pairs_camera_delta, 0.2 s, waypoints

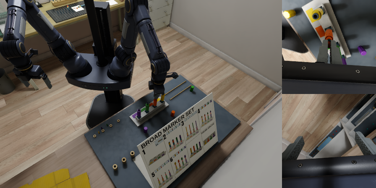R -527 -46 853, -2 62 79, 100 8 -4, 110. L 83 11 922, -2 62 79, 14 78 -61, 5. Base. Camera 1726, 2 -62 -78

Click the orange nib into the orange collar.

R: position x=+0 y=+0 z=+0 | L: position x=+0 y=+3 z=+4 rotation rx=-0.1 ry=+0.0 rz=+0.0 grip=-5 | base forward=+0 left=+0 turn_left=+0.0
